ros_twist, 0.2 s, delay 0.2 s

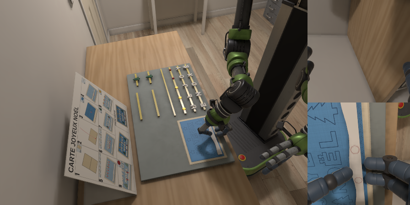R 498 151 25, 0 0 -100, -95 33 0, 15, tips 0 -16 129, 12 15 131, -12 15 130. L 492 371 144, 94 -5 -34, -34 2 -94, 126, tips 0 75 145, 12 -74 147, -12 -74 147. Base. Camera 869 469 776, -25 -61 -76, -88 47 -9

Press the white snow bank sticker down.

right_twist: {linear: {x: -0.001, y: 0.001, z: -0.028}, angular: {x: 0.02, y: 0.01, z: 0.00}}
right_gripper: {position: 0.015}
right_thumb: {thumb_x: 0.000, thumb_y: 0.000, thumb_z: 0.000}
right_index: {index_x: 0.000, index_y: 0.000, index_z: 0.000}
right_middle: {middle_x: 0.000, middle_y: 0.000, middle_z: 0.000}
left_twist: {linear: {x: 0.000, y: 0.000, z: 0.000}, angular: {x: 0.00, y: 0.00, z: 0.00}}
left_gripper: {position: 0.126}
left_thumb: {thumb_x: 0.000, thumb_y: 0.000, thumb_z: 0.000}
left_index: {index_x: 0.000, index_y: 0.000, index_z: 0.000}
left_middle: {middle_x: 0.000, middle_y: 0.000, middle_z: 0.000}
cmd_vel: {linear: {x: 0.000, y: 0.000}, angular: {z: 0.00}}
